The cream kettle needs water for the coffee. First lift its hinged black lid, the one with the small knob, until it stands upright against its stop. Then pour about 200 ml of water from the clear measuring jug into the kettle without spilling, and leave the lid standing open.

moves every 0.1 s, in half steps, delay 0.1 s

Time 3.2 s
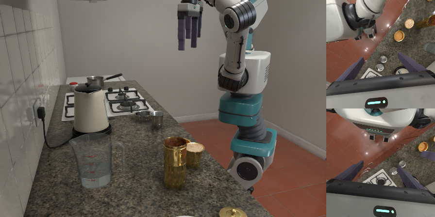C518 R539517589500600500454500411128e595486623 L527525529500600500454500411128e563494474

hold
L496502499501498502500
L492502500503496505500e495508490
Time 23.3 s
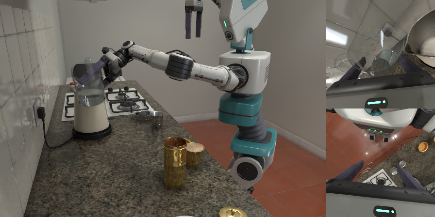C518 R539517589500600500454500411128e595486623 L423561491437552443496572569115e514535473

L498490508490510497500
L499494504494506498500
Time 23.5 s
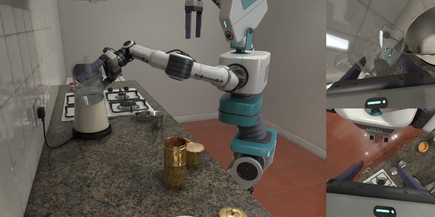C518 R539517589500600500454500411128e595486623 L422560492435551443501575566115e514535473

hold
hold
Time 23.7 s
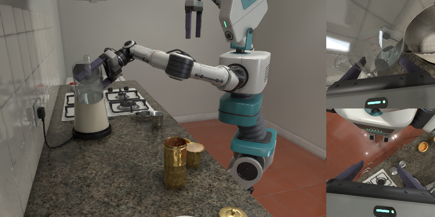C518 R539517589500600500454500411128e595486623 L422560492434550444503576565115e514535473

hold
hold
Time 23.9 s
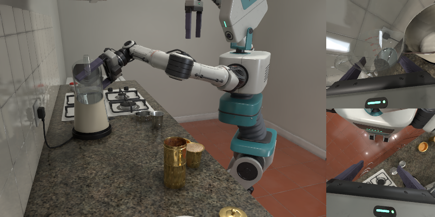C518 R539517589500600500454500411128e595486623 L422560492434550444503576565115e514535473

hold
hold
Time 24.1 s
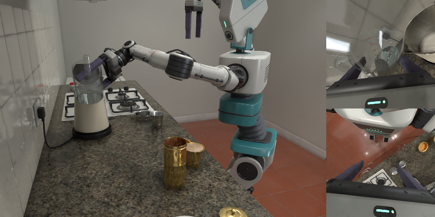C518 R539517589500600500454500411128e595486623 L422560492434550444503576565115e514535473

hold
hold
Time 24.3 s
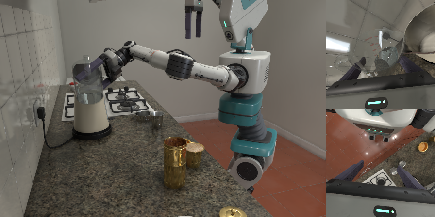C518 R539517589500600500454500411128e595486623 L422560492434550444503576565115e514535473

hold
hold
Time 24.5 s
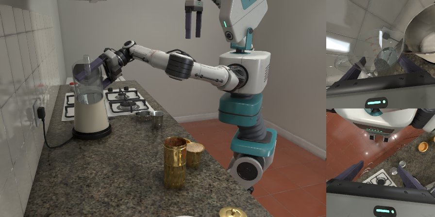C518 R539517589500600500454500411128e595486623 L422560492434550444503576565115e514535473

hold
hold
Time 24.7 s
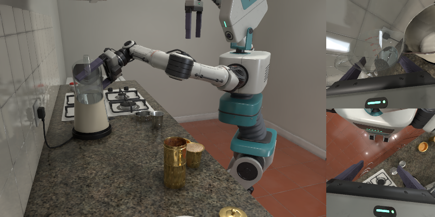C518 R539517589500600500454500411128e595486623 L422560492434550444503576565115e514535473

hold
hold
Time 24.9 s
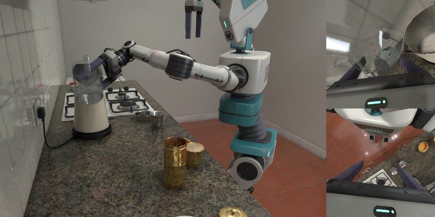C518 R539517589500600500454500411128e595486623 L422560492434550444503576565115e514535473

hold
hold
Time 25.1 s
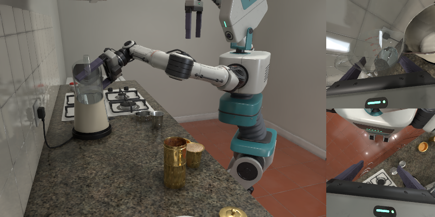C518 R539517589500600500454500411128e595486623 L422560492434550444503576565115e514535473

hold
hold
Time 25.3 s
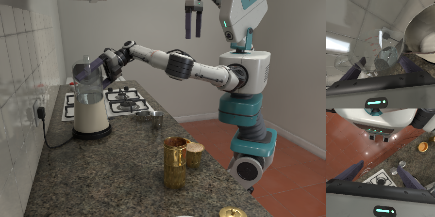C518 R539517589500600500454500411128e595486623 L422560492434550444503576565115e514535473

L501496502498500499500
L501496502496500499500
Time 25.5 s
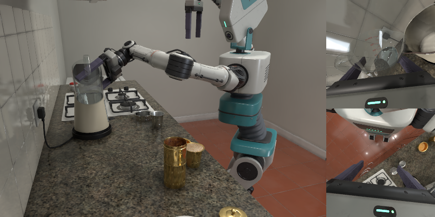C518 R539517589500600500454500411128e595486623 L422560492434550444503576565115e514535473

L502498501492500498500
L502498499490500497500
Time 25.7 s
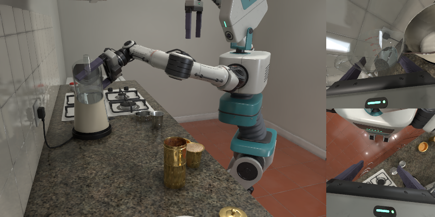C518 R539517589500600500454500411128e595486623 L422560492435550443503577563115e514534474

L502496501491500495500
L502494501491498495500
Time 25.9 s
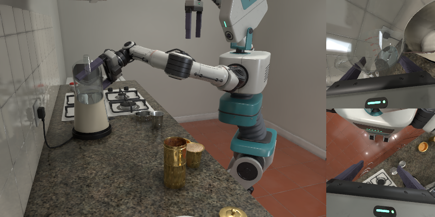C518 R539517589500600500454500411128e595486623 L422560492435548441504580560115e514534475

L502494501488498497500
L502494501488500497500
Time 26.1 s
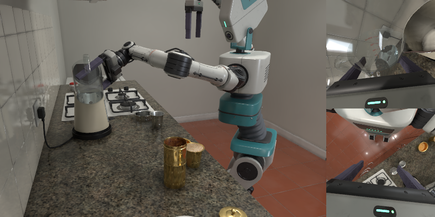C518 R539517589500600500454500411128e595486623 L422560492437547439505582558115e513533476

L501494502488500497500
L501492502488500497500
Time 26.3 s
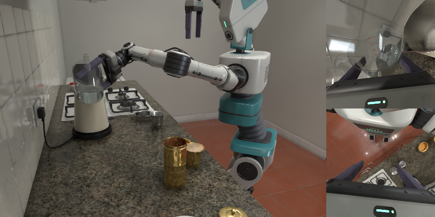C518 R539517589500600500454500411128e595486623 L422559492437546437507584554115e512533477

L499492502488500497500
L500492500490500497500
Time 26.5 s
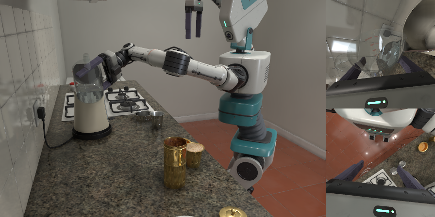C518 R539517589500600500454500411128e595486623 L422559492438544435508586550115e511532479

L502492501490500497500
L501492502488500497500
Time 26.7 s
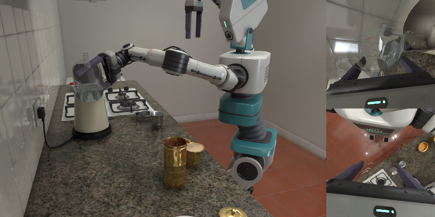C518 R539517589500600500454500411128e595486623 L422558492438542433509588547115e511532479

L501492502488500497500
L499490504488500497500
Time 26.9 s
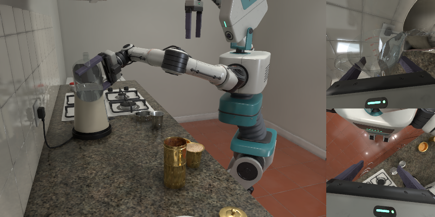C518 R539517589500600500454500411128e595486623 L422558493439540431510590543115e510531481

L499490504488500497500
L501492502488500497500
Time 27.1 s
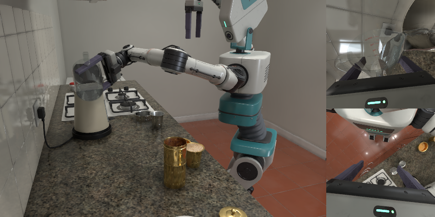C518 R539517589500600500454500411128e595486623 L422557493440538430511591539115e510531482

L501492502490500497500
L501490504490500497500
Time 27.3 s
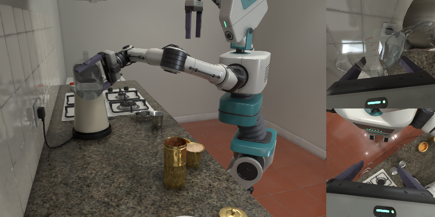C518 R539517589500600500454500411128e595486623 L422556493440535428512593535115e509530483

L501490504488500497500
L499492504488500497500
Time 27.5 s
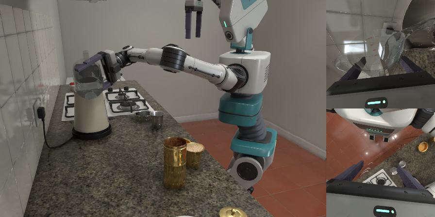C518 R539517589500600500454500411128e595486623 L422555493440533427513594532115e509530485

L499494504492500498500e499490510
L499494502494500498500
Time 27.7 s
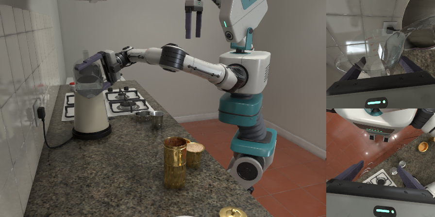C518 R539517589500600500454500411128e595486623 L422555494441531426515595528115e509529486

hold
hold
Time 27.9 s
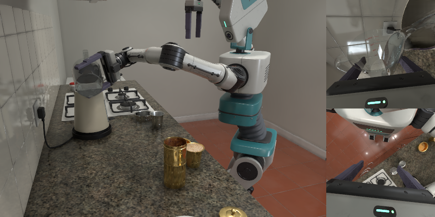C518 R539517589500600500454500411128e595486623 L422554494441530425515595526115e509528486

hold
hold
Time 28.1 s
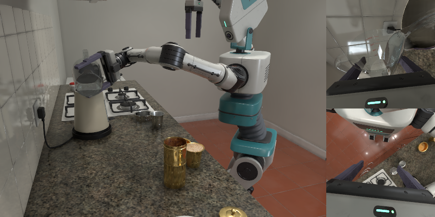C518 R539517589500600500454500411128e595486623 L421554494441530425515595526115e508528486

hold
hold
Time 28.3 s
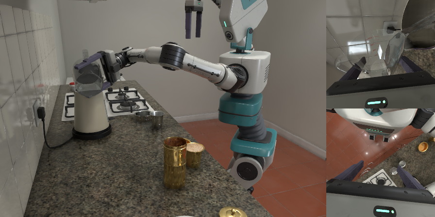C518 R539517589500600500454500411128e595486623 L421554494441530425515595526115e508528486

hold
hold
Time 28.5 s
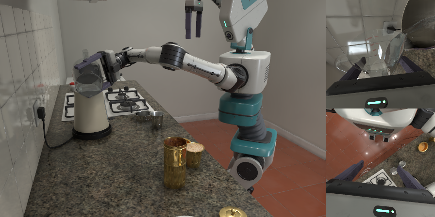C518 R539517589500600500454500411128e595486623 L421554494441530425515595526115e508528486

L502498501
hold
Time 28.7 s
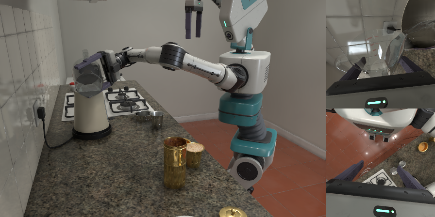C518 R539517589500600500454500411128e595486623 L422554494441530425515595526115e509528486

hold
hold
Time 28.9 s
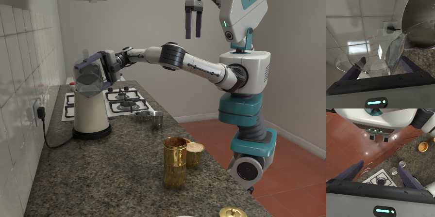C518 R539517589500600500454500411128e595486623 L422554494441530425515595526115e509528486

hold
L500500500
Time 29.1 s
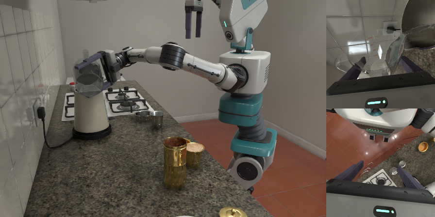C518 R539517589500600500454500411128e595486623 L422554494441530425515595526115e509528486

L501502498506500502500
L501506496512500503500
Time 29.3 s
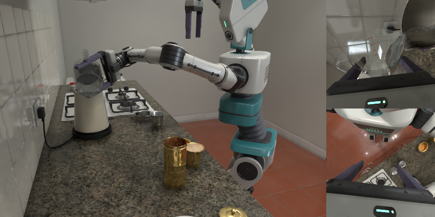C518 R539517589500600500454500411128e595486623 L422554494441530425515595527115e509529486

L503510497519500506500
L504514495525500507500
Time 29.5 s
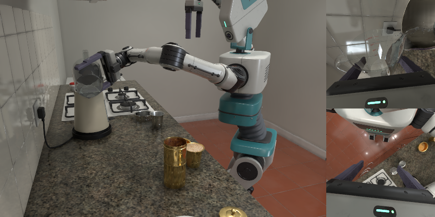C518 R539517589500600500454500411128e595486623 L422555493441534427513594532115e509529484

L502514494526500510500
L502514494528500510500
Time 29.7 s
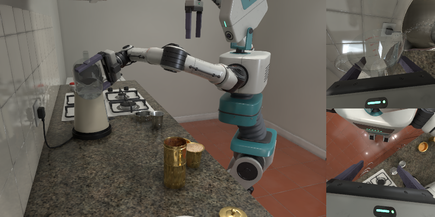C518 R539517589500600500454500411128e595486623 L422557493439539431511590542115e511531481

L501514496529500509500
L502510499525500507500
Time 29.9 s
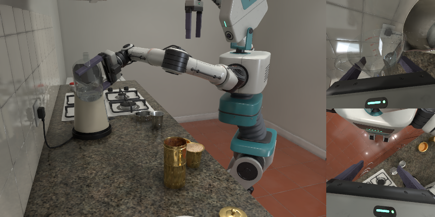C518 R539517589500600500454500411128e595486623 L422559492438544435507586551115e512532477

L502506501519500506500
L500504500515500505500
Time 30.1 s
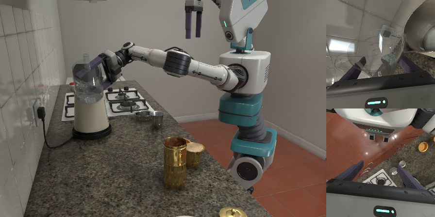C518 R539517589500600500454500411128e595486623 L422560492437548439505581559115e513534475

L500502500510500503500
L500500500505500504500
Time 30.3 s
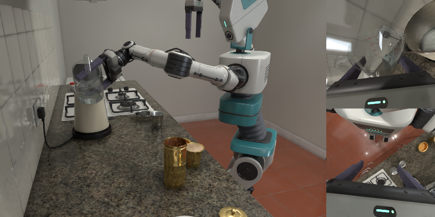C518 R539517589500600500454500411128e595486623 L422560492436550442504578563115e514534474

hold
hold
